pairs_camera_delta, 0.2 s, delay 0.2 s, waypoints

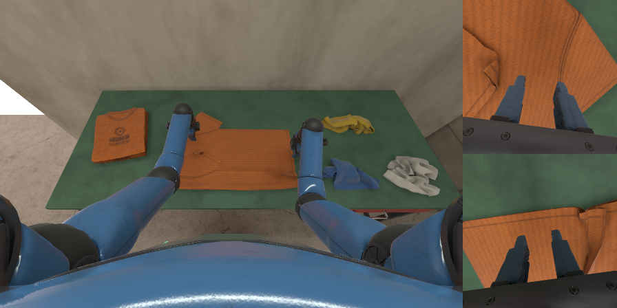R 314 -10 925, 0 42 91, 0 91 -42, 33. L -196 -101 971, 0 31 95, 0 -95 31, 40. Base. Head 0 60. Camera 1709, 0 -50 -87

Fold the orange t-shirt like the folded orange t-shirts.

R: position x=+0 y=-1 z=+2 rotation rx=-0.2 ry=+0.0 rz=+0.0 | L: position x=+1 y=-1 z=+2 rotation rx=-0.4 ry=+0.0 rz=+0.0 | base forward=+20 left=+0 turn_left=+0.0
